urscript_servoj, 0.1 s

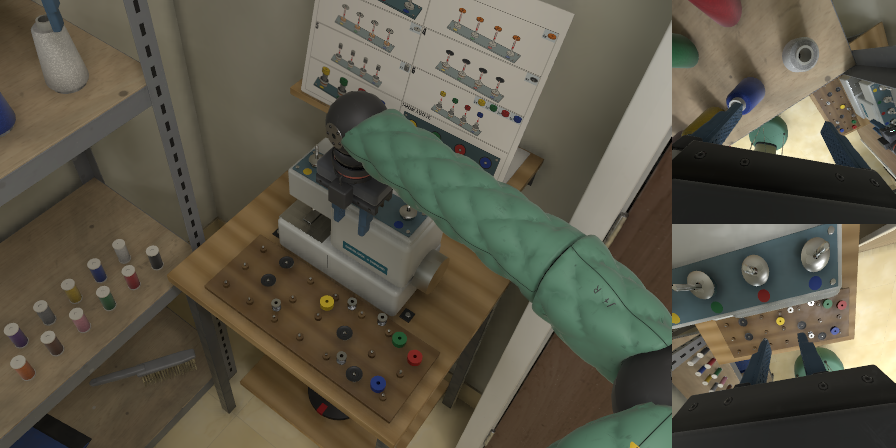R joints 109 61 -112 97 98 -83 75, 799 -457 950, 0 0 -100, -66 -75 0, 38. L joints 120 14 -104 64 -62 97 -132, 901 -9 1261, 0 0 -100, 0 -100 0, 110. Torso joints 584. Camera 178 -373 1715, 63 -6 -78, -7 -100 2
servoj([1.8972, 1.0607, -1.9486, 1.6843, 1.7090, -1.4559, 1.3096]) # right
rq_move(167) # right
servoj([2.0958, 0.2518, -1.8111, 1.1237, -1.0774, 1.6968, -2.2982]) # left
rq_move(0) # left
set_torso([0.584])

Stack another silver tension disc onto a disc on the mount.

servoj([1.8520, 0.9910, -1.9389, 1.6735, 1.7060, -1.4178, 1.3680]) # right
servoj([2.0959, 0.2508, -1.8112, 1.1243, -1.0776, 1.6965, -2.2969]) # left
